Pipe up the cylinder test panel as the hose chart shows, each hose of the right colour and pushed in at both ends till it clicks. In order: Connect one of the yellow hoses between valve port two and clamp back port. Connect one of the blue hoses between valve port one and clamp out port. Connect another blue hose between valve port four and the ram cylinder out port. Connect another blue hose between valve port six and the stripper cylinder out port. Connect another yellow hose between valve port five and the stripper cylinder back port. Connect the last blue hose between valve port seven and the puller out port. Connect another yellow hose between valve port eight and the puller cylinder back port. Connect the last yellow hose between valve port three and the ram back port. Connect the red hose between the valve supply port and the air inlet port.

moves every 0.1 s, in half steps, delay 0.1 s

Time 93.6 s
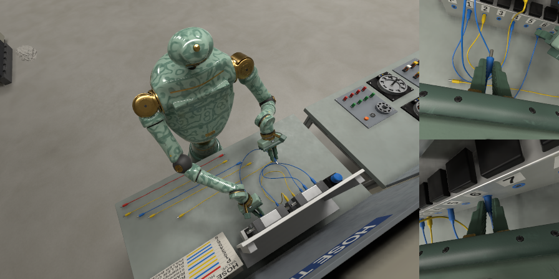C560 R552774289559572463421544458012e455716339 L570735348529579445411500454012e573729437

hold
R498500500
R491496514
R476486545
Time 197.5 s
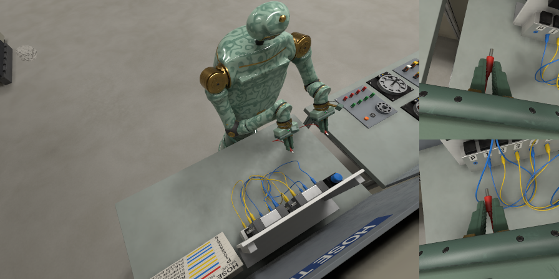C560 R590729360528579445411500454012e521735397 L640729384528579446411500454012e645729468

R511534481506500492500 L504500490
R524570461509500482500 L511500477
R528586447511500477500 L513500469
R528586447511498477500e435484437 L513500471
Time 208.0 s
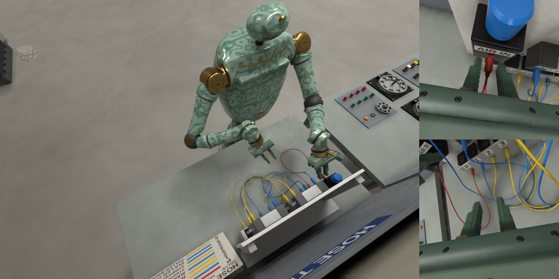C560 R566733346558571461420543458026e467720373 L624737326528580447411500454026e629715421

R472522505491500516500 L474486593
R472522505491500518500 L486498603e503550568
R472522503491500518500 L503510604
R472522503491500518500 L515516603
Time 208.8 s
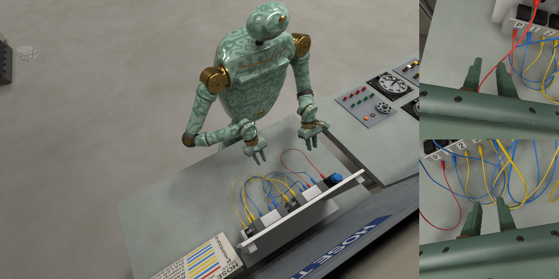C560 R554742348539578451413515454026e463720375 L623740367527579445411500455026e632733451

R472522503491500518500 L519520603e535502607
R472520503493500518500 L516520601500498500500e533492609
R480512503495500512500 L511514570
L505506530
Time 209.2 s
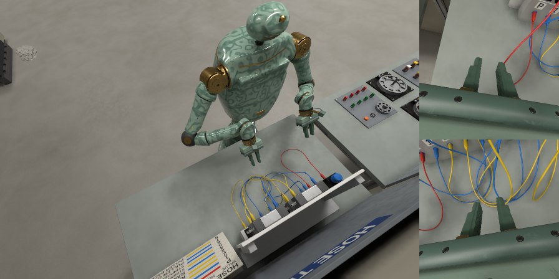C560 R548747348529579446411501454026e462721377 L627744388528578445411500454026e639733474

hold
hold
hold
hold
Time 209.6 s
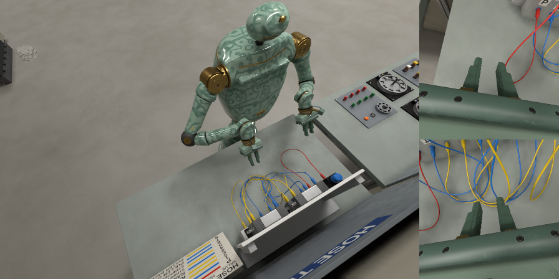C560 R548747348528579446411500454026e462721377 L627744389528579445411500454026e641733478

hold
hold
hold
R500500500
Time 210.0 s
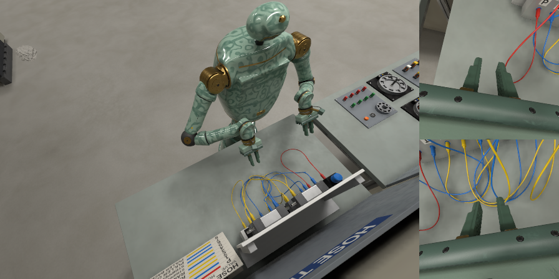C560 R548747348528579446411500454026e462721377 L627744389528579445411500454026e640733478

hold
hold
hold
hold
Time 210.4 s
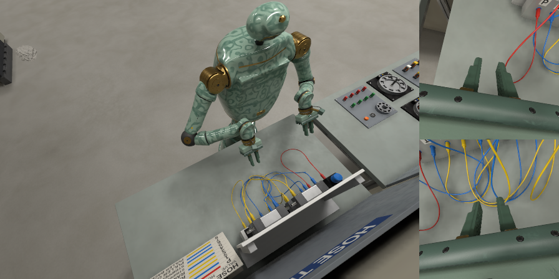C560 R548747348528579446411500454026e462721377 L627744389528579445411500454026e640733478

done
